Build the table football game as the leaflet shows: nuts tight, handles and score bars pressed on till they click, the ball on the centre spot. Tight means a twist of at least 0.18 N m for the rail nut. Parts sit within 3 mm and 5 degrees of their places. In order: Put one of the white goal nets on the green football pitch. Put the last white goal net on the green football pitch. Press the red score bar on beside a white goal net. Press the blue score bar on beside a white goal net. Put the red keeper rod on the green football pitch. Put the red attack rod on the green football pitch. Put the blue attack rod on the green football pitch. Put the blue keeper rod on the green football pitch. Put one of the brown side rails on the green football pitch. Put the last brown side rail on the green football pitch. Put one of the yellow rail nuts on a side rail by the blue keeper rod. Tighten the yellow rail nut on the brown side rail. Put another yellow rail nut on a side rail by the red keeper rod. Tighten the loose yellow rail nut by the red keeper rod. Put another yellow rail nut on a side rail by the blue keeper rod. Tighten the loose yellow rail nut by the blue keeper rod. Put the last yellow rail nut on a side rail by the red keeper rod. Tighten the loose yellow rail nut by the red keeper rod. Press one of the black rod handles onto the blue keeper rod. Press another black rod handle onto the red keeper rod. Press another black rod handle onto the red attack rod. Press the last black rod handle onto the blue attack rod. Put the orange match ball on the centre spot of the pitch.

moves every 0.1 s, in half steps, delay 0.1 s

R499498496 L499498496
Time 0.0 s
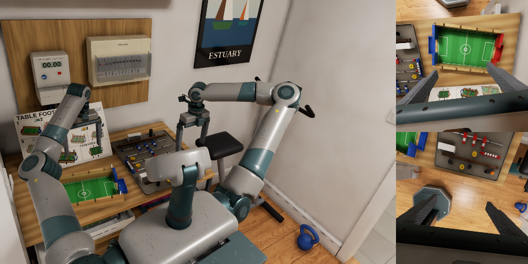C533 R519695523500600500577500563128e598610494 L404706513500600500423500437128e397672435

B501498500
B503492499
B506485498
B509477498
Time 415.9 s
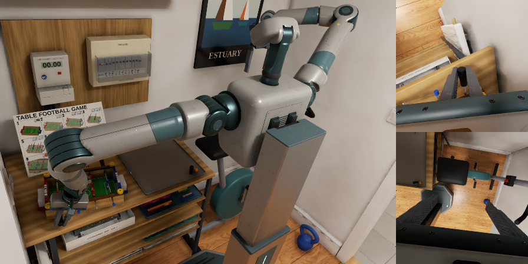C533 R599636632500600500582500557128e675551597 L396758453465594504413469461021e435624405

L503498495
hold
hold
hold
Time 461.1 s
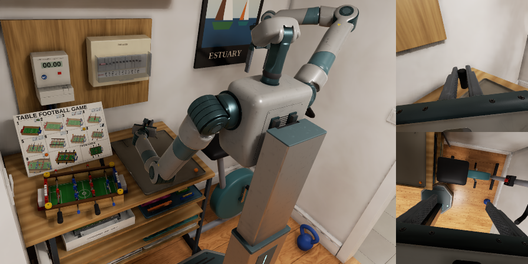C533 R599636632500600500582500557128e675551596 L461738641508516598600500492021e492715498

L423440423464488502500e454496452
L405454405456484501500e438486455
L390464389449480500500
L376476377443478499500
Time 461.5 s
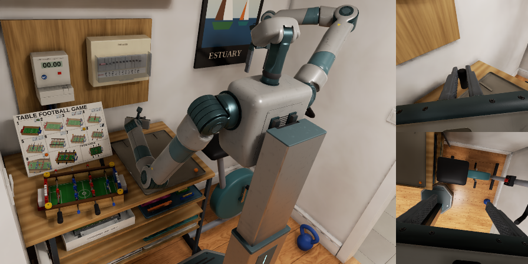C533 R599636632500600500582500557128e675552597 L449727627502537593600500498021e485715489

L371486370439478497500
L370496366437478496500
L372504364436478492500e402438493
L373510362436478490500e405432498
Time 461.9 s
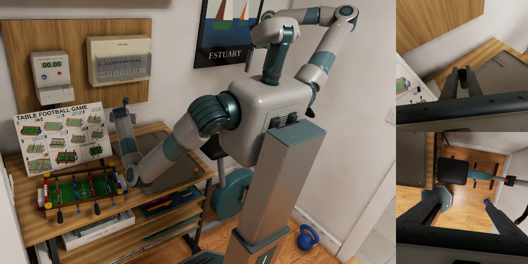C533 R599636632500600500582500557128e675551597 L428725607492565576599500511021e471709483

L375516359435478488500e410428506
L377524359437480487500e414426509
L379530361437480485500e419422514
L384538362439480483500e420414516
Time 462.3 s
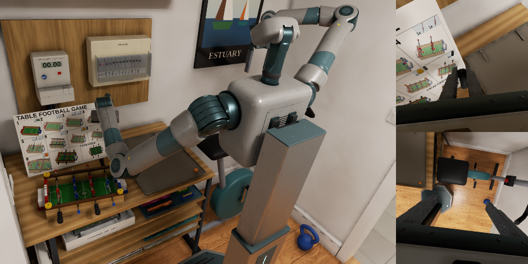C533 R599636632500600500582500557128e675551597 L408728585489587548597500523021e456698482

L388544363441480483500e415402515
L395552368445482482500e427404523
L402560377449484484500
L415566394457484484500
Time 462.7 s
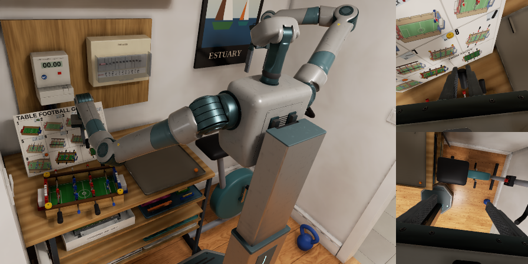C533 R599636632500600500582500557128e675551597 L389737563496599515594499533021e443684484

L435566417466488489500
L452566439474492492500
L467566455481494495500
L477562467485496496500
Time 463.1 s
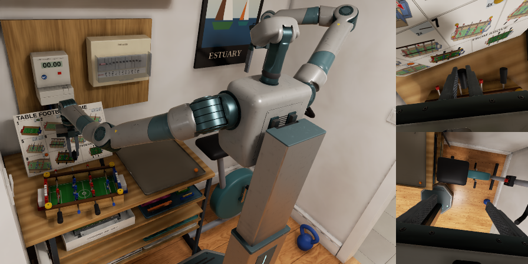C533 R599636632500600500582500557128e675551596 L378748550503600496592498540021e438673493

L484556478
L494540489
L501522494498500502500
hold
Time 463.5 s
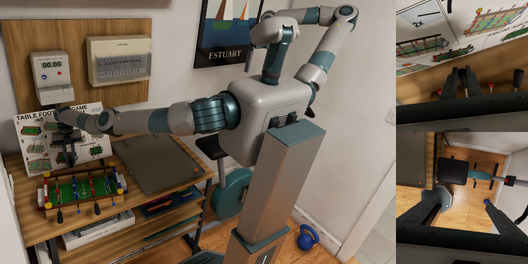C533 R599636632500600500582500557128e675551596 L375757546505599491591499541021e439664506

hold
L506498497
hold
hold
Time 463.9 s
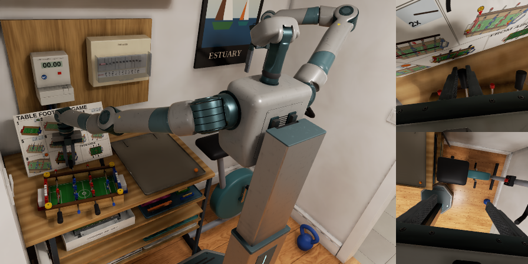C533 R599636632500600500582500557128e675551596 L375758546505599491591500541021e439663508

hold
hold
hold
hold
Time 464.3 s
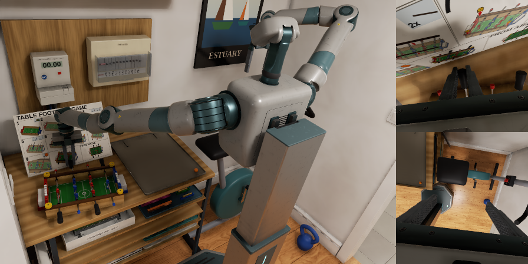C533 R599636632500600500582500557128e675551596 L375758547505599491591500541021e439663508

L509494495
L513494494498502500500
L515494490
L512496486
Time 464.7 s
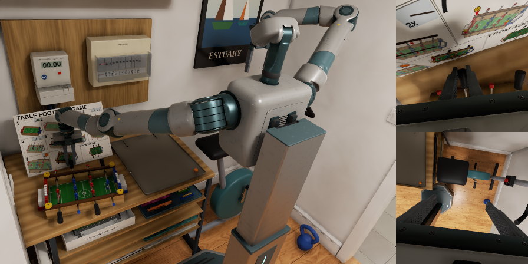C533 R599636632500600500582500557128e675551596 L375758547504599490591500541021e439665506

L511496480
L513496478
L514498476
L512496474
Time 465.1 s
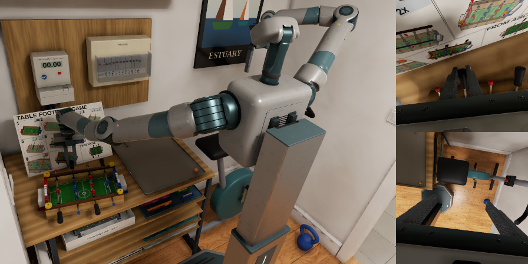C533 R599636632500600500582500557128e675551596 L377758544504599490591500541021e439670500

L511498480
hold
hold
hold
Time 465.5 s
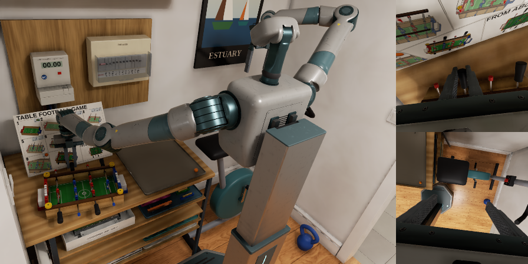C533 R599636632500600500582500557128e675551596 L378758541504599490591500541021e439674493

hold
hold
hold
L506496497
hold
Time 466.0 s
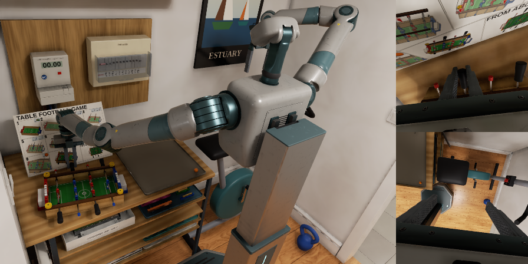C533 R599636632500600500582500557128e675551597 L378758541504599490591500541021e439674493

hold
L504496499
hold
hold
